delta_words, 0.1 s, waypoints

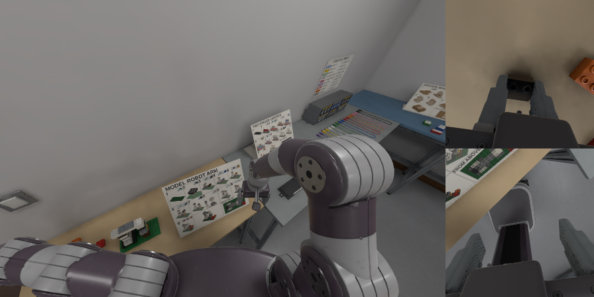R 126 604 304, 0 100 0, 100 0 1, 94. L -753 846 123, -15 98 10, 52 -1 85, 30. Base. Camera 871, 0 69 72, 100 0 0

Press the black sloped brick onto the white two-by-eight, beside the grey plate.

R away 1 tipaway 0 L right 14 up 45 away 6 cw 12 close 10 B500499500
